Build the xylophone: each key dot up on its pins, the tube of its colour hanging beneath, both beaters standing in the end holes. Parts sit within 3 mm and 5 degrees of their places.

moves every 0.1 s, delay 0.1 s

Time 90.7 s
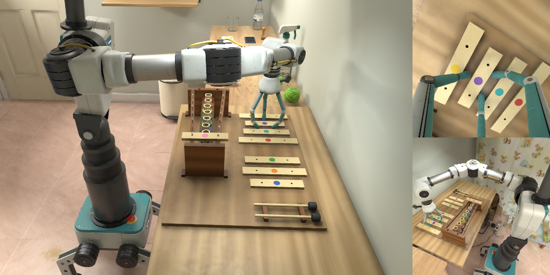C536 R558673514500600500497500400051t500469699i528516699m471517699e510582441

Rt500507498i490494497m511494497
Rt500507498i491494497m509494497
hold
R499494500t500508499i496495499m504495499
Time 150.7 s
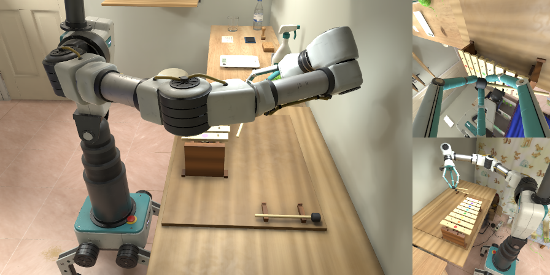C536 R534611473448561560447533422021t500485699i515509699m485509699e493584390

R462479564529481499500e512526518
R462482565530482499500e513530521
R461485565531483499500
R461487566531484499500
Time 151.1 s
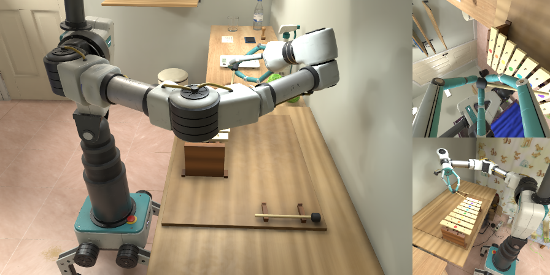C536 R522604492436543564463556426021t500485699i515509699m485509699e496590395

R460491567532485499500
R460494567533486499500
R462501564533488500500e509549542
R465506559532490501500e506548544
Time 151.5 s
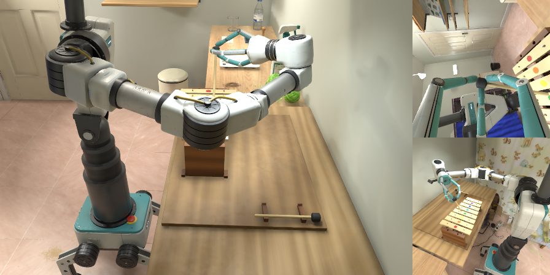C536 R506599517423516562478584450021t500485699i515509699m485509699e502608411

R472511546523493501500e502539535
R480513532513496500500
R489510517505499500500
R494506507
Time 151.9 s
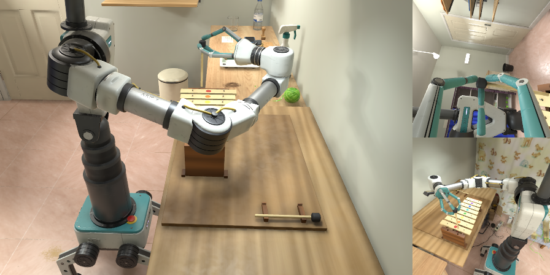C536 R498601531418501557480593470021t500485699i515509699m485509699e502617420

hold
hold
hold
hold
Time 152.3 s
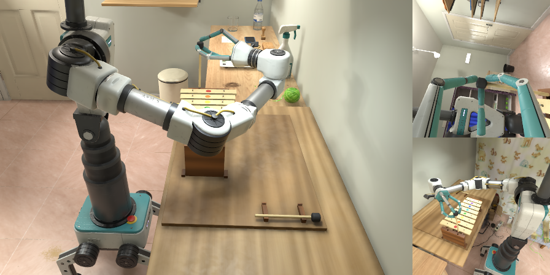C536 R497602532418500557480594471021t500485699i515509699m485509699e502619420

hold
R499500502
hold
Rt500509498i485494495
hold
R499499501
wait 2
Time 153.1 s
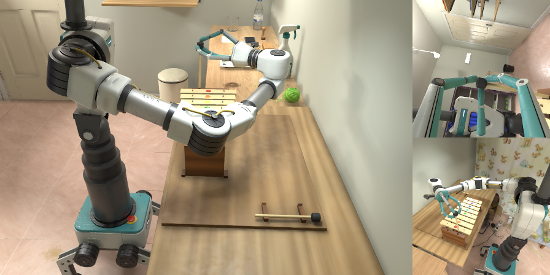C536 R497603532418500557480594471021t500484699i514510699m484509699e502619421

Ri486492495m515492494
Re502489496
Re504479493
Re505473491
Re504479493
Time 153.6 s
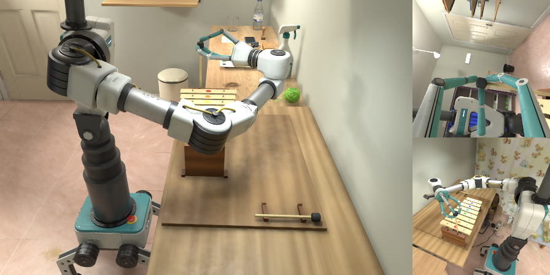C536 R496602532418500557480594471021t500484699i515509699m485509699e503613419

hold
hold
hold
hold
